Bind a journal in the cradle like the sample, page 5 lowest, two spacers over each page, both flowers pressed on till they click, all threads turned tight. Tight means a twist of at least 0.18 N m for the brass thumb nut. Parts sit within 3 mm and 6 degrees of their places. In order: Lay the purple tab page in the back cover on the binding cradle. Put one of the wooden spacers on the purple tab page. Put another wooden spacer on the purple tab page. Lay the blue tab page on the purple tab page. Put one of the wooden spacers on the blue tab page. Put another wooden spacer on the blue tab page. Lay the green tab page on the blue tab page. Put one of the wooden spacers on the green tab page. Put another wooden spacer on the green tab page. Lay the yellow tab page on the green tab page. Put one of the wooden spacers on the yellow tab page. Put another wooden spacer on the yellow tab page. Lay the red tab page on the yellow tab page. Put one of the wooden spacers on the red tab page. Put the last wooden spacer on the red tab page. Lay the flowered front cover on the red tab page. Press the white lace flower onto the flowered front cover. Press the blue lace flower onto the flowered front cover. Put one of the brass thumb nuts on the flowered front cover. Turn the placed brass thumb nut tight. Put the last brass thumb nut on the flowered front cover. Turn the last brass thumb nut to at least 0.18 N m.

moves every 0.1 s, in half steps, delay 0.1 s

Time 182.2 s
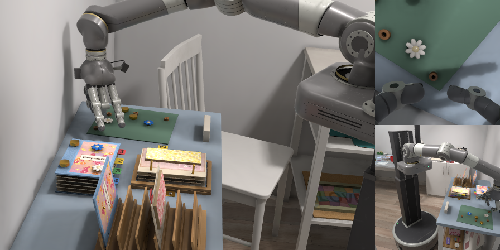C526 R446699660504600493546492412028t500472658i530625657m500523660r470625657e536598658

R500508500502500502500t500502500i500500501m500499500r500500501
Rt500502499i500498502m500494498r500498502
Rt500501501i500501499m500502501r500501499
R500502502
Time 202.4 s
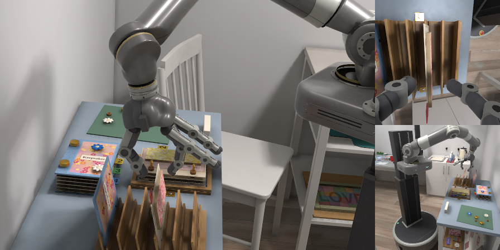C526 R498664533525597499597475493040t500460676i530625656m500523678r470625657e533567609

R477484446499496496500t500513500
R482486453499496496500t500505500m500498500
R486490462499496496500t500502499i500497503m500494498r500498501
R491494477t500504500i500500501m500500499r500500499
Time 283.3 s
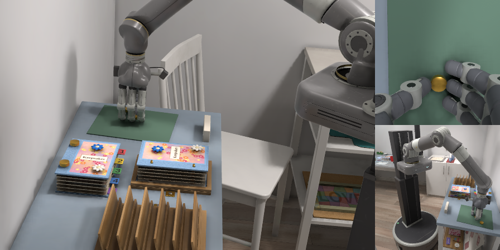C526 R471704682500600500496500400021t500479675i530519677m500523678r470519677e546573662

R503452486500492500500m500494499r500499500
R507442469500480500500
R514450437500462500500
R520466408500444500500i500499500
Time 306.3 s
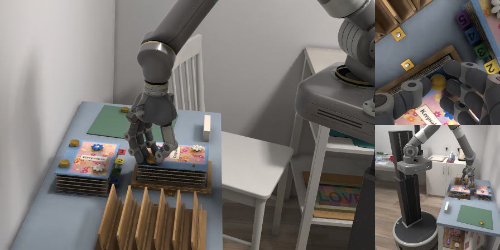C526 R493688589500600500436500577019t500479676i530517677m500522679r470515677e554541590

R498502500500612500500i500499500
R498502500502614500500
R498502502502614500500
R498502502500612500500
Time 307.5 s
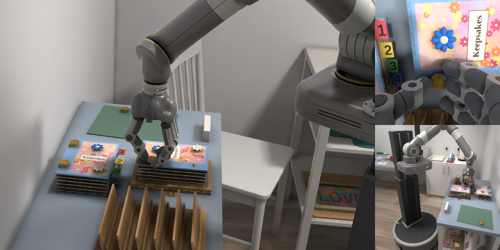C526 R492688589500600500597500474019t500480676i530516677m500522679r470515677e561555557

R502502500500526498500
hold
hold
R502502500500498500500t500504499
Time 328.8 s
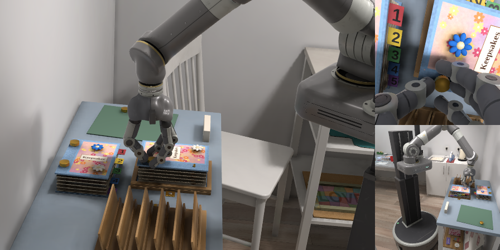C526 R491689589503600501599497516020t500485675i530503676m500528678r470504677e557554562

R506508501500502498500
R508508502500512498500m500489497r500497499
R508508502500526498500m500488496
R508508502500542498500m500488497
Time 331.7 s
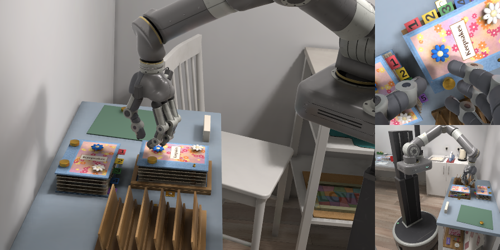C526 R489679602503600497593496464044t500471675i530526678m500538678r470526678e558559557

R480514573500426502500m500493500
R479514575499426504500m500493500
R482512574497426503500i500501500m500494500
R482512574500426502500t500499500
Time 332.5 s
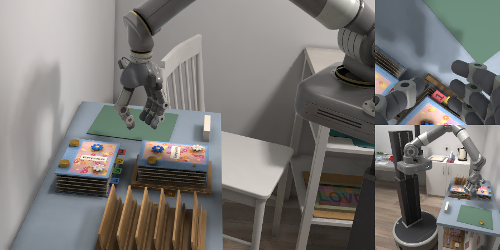C526 R479685635502600498570499571036t500469676i530528678m500528678r470528678e542556590

R480514573500426502500
R480514573500426502500
R482514574497426503500
R481514576497426503500
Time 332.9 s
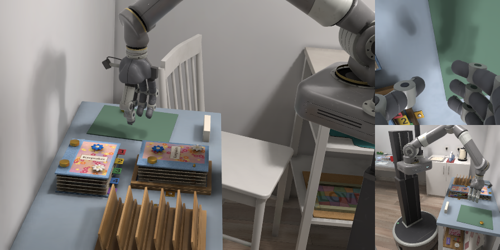C526 R475688651502600499520501598036t500469676i530528678m500528678r470528678e538558608

R481514576500426502500e489522569
R480514573502426502500e490524565
R480514571500426502500e495524569
R482514574500426502500
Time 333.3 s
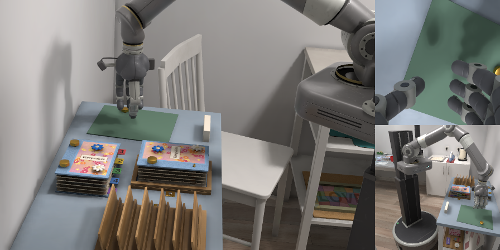C526 R470691668502600499463501593036t500469676i530528678m500528678r470528678e535564624

R481514576500426502500
R480512573500426502500
R480512571500428502500
R483512568502432502500
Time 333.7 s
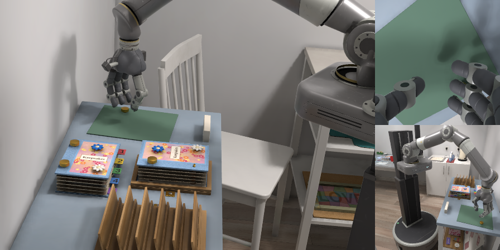C526 R466694682501600499423501563036t500469676i530528678m500528678r470528678e535570636

R485512560502440502500
R489508543500456502500
R494506527500472502500
R497502512
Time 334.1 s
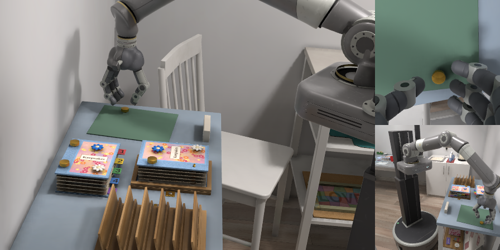C526 R463697695500600500403500526036t500469676i530528678m500528678r470528678e536579649

R499500504502498500500
hold
R500500500500500500500
R500500500
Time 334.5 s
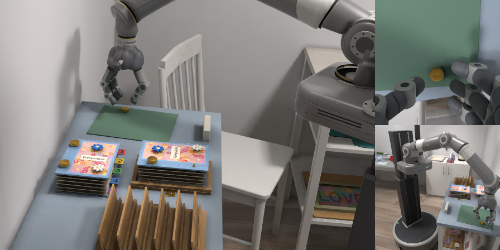C526 R463696695500600500403500525036t500469676i530528678m500528678r470528678e536579649

R500504498
R500518498
R502530498
R502536500
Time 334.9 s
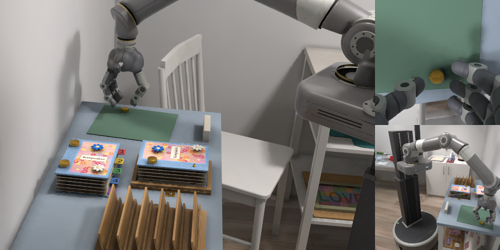C526 R463699695500600500403500525036t500469676i530528678m500528678r470528678e536580649

R500530500
R500518500
hold
Rr500501500
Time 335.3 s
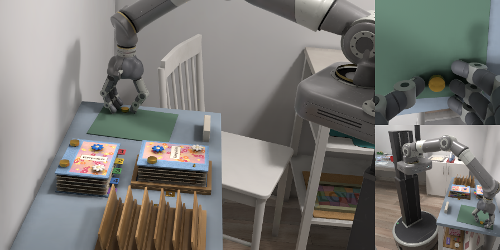C526 R463704695500600500403500525036t500469676i530528678m500528678r470528678e535584650

Rt500504500i500495500m500495500r500495500
Rt500508500i500493500m500493500r500494500
Rt500503500i500499500m500499500r500498500
Rt500506498i500497499m500497499r500497499
Rt500506498i500496499m500496499r500496499
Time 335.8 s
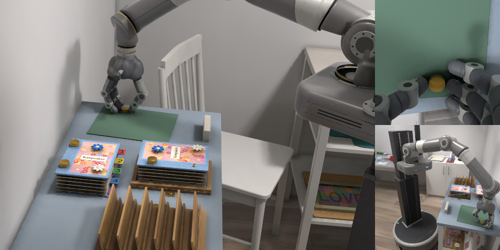C526 R463704695500600500403500525027t500474676i530524678m500524678r470524678e535584650

Ri500496499m500496499
hold
Rm500497500r500498500
Ri500499500
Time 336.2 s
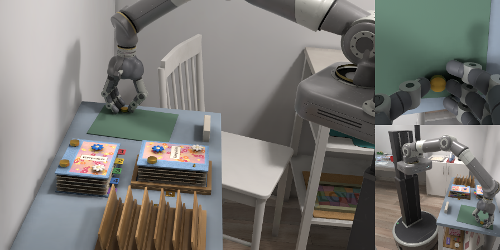C526 R463705695500600500403500525021t500478674i530521677m500522678r470520677e535584650

Rt500503500
Ri500499500m500496499r500499500
Ri500499500
Rt500504499i500498500r500499500
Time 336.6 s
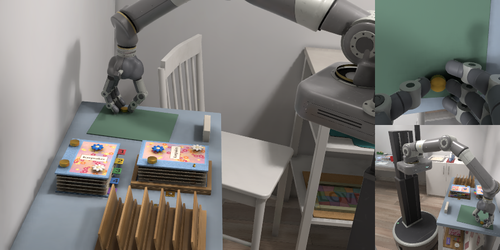C526 R463704695500600500403500525021t500478675i530520677m500522678r470519677e535584650

R500498500m500495499r500499500
R500486500
R502470498500498500500t500504499r500499500
R506452489500488500500i500499500r500499500
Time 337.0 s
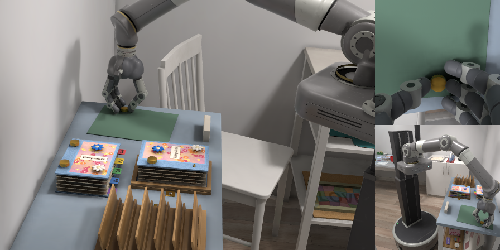C526 R463702695500600500403500524021t500478675i530518677m500522678r470518677e536582649

R511446476500476500500m500494498
R522456456500456500500t500504499r500499500
R532474439500438500500
R535484432500428498500
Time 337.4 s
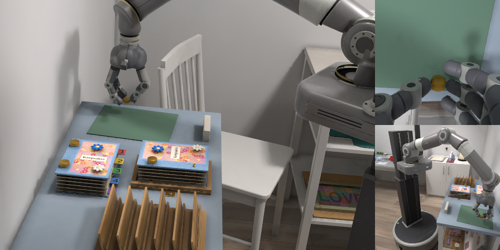C526 R466693689500600500400500505020t500479675i530517677m500522678r470517677e538571647

R536488430500426498500r500499500
R536490428498426498500
R538488429498426498500e524452485
R538488429498426500500e524454483
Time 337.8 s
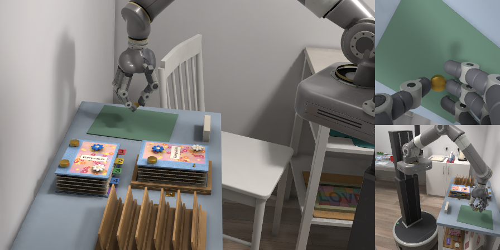C526 R474690674500600501413500450020t500479675i530517677m500522678r470516677e544558644

R538488429498426500500e527458488
R538488430500426498500e526464491
R538488430500426498500e524466491
R536488428498428498500
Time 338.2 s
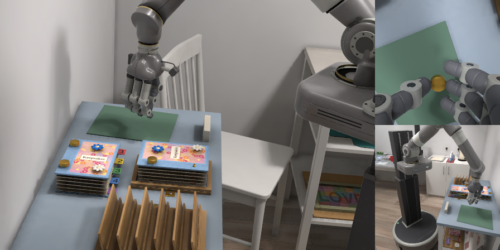C526 R484687656500600501462500407020t500479675i530517677m500522678r470516677e552546640

R536488430498428500500
R538488430500426500500
R538488430500426500500
R536490428498426498500
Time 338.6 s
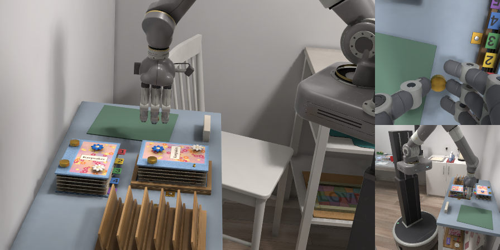C526 R491685642500600500512500401020t500479675i530517677m500522678r470516677e556541638

R536490428498426498500
R538488430500426500500
R538488430500426500500
R536488428498426500500
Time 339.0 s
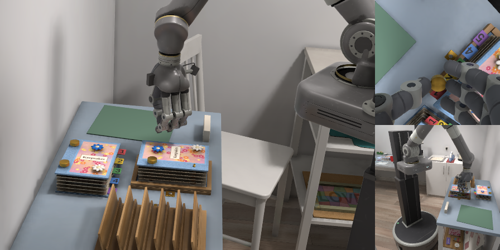C526 R500683626500600500565500424020t500479675i530517677m500522678r470516677e560536636

R538490429498428498500
R538488430500428498500
R538488429500426500500
R536488428498426500500e510488484
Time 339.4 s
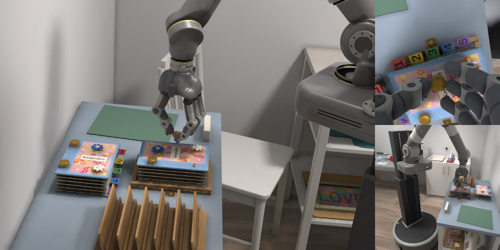C526 R509680608500600501598500478020t500479675i530517677m500522678r470516677e564532633

R535488432498428500500
R535490436500432500500
R531492443500440498500e500500500
R522494458498458498500e495508515
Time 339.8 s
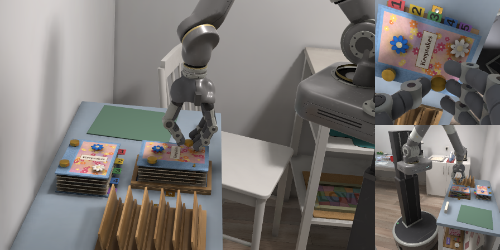C526 R516678595500600500596500527020t500479675i530517677m500522678r470516677e565530630

R514496474498474500500e493510521
R506498489498488500500
hold
hold
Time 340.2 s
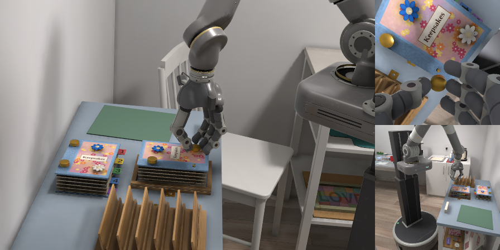C526 R519677588500600500587500549020t500479675i530517677m500522678r470516677e564531633

R500504500500500500500
R500516500
R502530500
R500538500
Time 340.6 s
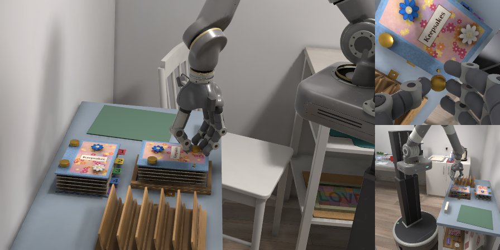C526 R520679588500600500587500549020t500479675i530517677m500522678r470516677e561533632

R502536500
R502528500
R502520502
R500510500
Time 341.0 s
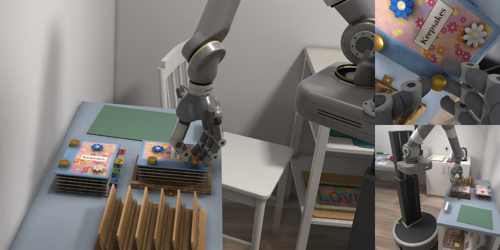C526 R520686588501600500587500549020t500479675i530517677m500522678r470516677e558536631

Ri500499500m500493498
hold
hold
R500500500500524500500
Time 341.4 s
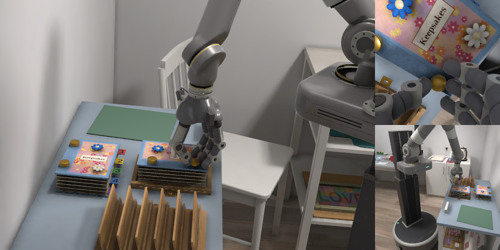C526 R520687588500600500587500549020t500479675i530516677m500522678r470516677e557537631

R500500500500552500500
R500500500500578500500
R500502500500600500500
R500500500500610500500
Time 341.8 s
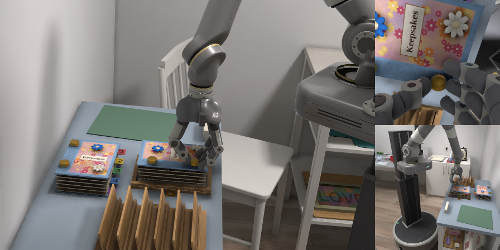C526 R520687588500600500600500504020t500479675i530516677m500522678r470516677e558536628

R502500500500612500500
R502502500500612498500
R502500500500614498500
R502500500500614500500t500505499
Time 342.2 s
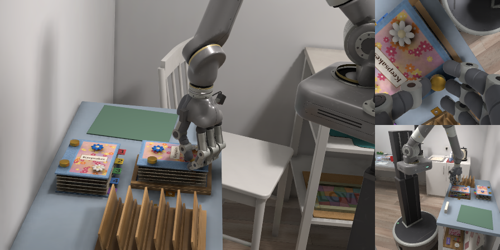C526 R520687588500600500558500419019t500479675i530516677m500521678r470516677e560532618

R502502498500612500500
R502502498500612500500e508494453
R502502498500614498500
R502502498500614498500
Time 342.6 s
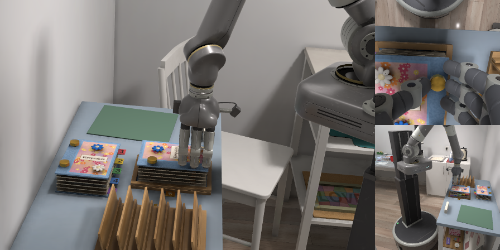C526 R520687588500600500475500403019t500478675i530516677m500521678r470516677e562531608

R502502498500612500500
R502502498500612500500
R501502496500614500500
R501502496500614500500
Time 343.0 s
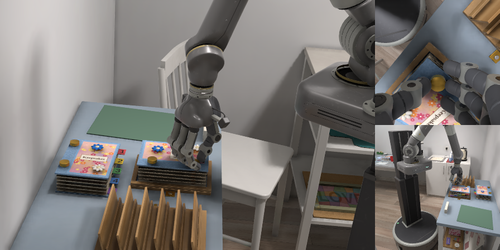C526 R520687589500600500409500458019t500479675i530516677m500521678r470516677e563530600

R501502496500612500500
R500502498500612500500
R500502498500612500500
R500502498500614500500
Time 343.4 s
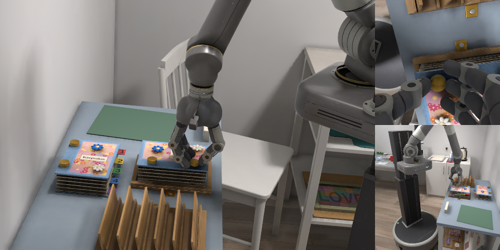C526 R520687588500600500406500533019t500479675i530516677m500522678r470516677e565530593

R498502498500614500500
R498502498502612500500e512510445
R498502500502612500500
R498502500500614500500
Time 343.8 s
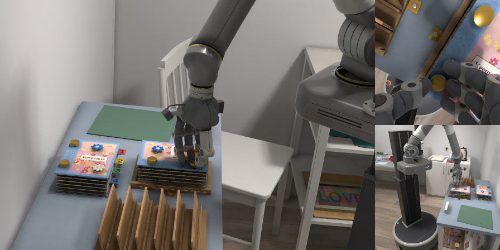C526 R520687588500600500476500597019t500479675i530516677m500522678r470516677e568532581

R498502500500614500500
R498502500500612500500
R500502500502612500500
R500502502502614500500
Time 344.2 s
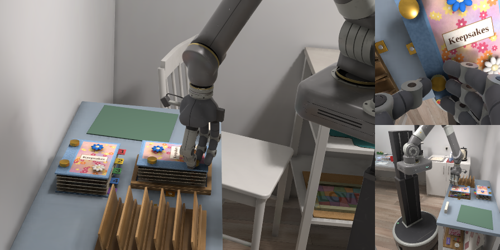C526 R520687588500600500559500581019t500480675i530516677m500522678r470516677e571536570

R500502502500614500500
R502502502500612500500
R502502502500610498500
R502502502500590498500e514534448
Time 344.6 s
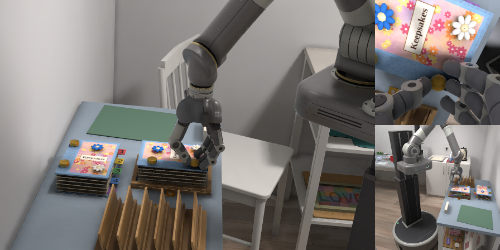C526 R520687588500600500599500516019t500479675i530516677m500522678r470516677e574540561

R502502502500566500500
R502502502500536500500
hold
hold
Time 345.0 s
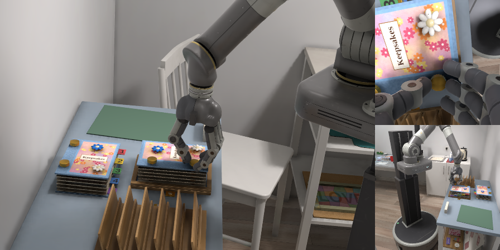C526 R520687588500600499597500474019t500479675i530516677m500522678r470516677e576545553

R502502500502500500500t500503499m500494498r500499500
Rt500501500m500498500
Rt500499500i500501500m500501500r500501500
Rt500498500i500502500m500502500r500503500
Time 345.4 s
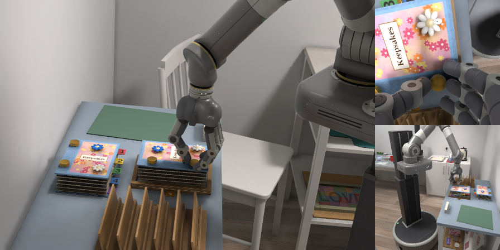C526 R520687588499600500597501474021t500479675i530516677m500523679r470516677e576545552

Rt500497500i500504500m500503500r500504500
hold
Rm500501500r500502500
Rt500499500m500499500
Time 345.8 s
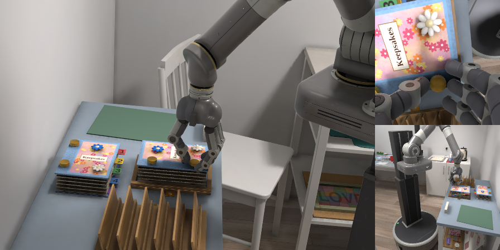C526 R520688588500600500597500474026t500476676i530520677m500525679r470519677e576545552

R500500500498496500500
R500496500498478500500
R500492500500454500500
R502490500502424500500i500502501r500503501
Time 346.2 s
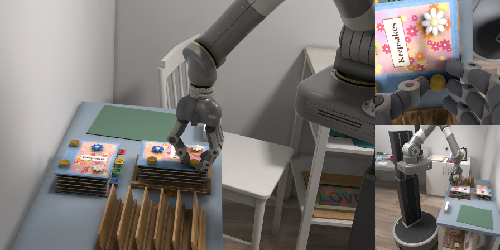C526 R520687588500600500599500486025t500476676i530520677m500524679r470520677e576544554

R502490500500398500500t500499500
R500492502500388498500i500503501r500503501
R500496502500388500500
R500498498500386500500
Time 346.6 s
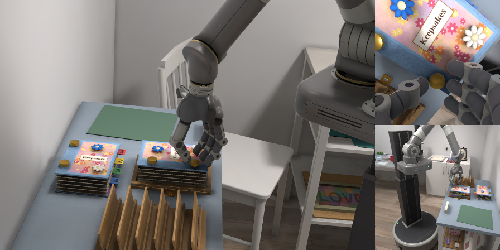C526 R520685588500600500580500560026t500475676i530522678m500524679r470522678e574537564

R500498500500386500500r500501500
R500498500500388500500
R500500500498388500500
R500500500498388500500
